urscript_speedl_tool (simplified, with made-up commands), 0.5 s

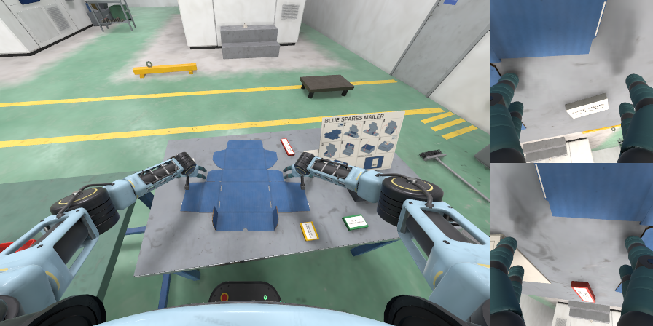R 273 674 494, 18 88 43, -98 17 8, 112, tips 19 -66 131, 19 65 132, -19 66 131, -19 -66 131. L -272 674 493, -19 88 43, -98 -17 -9, 112, tips 19 66 131, 19 -65 131, -19 -66 131, -19 66 131. Base. Head 0 50. Camera 706, 0 77 64, 100 0 0

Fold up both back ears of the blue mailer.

right: speedl(in_tool([-0.023, 0.009, -0.046, 0.00, 0.00, 0.00]), a=5)
right: rq_move(0)
right: set_thumb([0.000, 0.000, 0.000])
right: set_index([0.000, 0.001, -0.002])
right: set_middle([0.000, 0.000, 0.000])
right: set_ring([0.000, 0.000, 0.000])
left: speedl(in_tool([-0.023, -0.010, -0.045, 0.00, 0.00, 0.00]), a=5)
left: rq_move(0)
left: set_thumb([0.000, 0.000, 0.000])
left: set_index([0.000, -0.006, -0.002])
left: set_middle([0.000, 0.000, 0.000])
left: set_ring([0.000, 0.000, 0.000])
set_base([0.000, 0.000, 0.000])
set_head([0.00, 0.00])
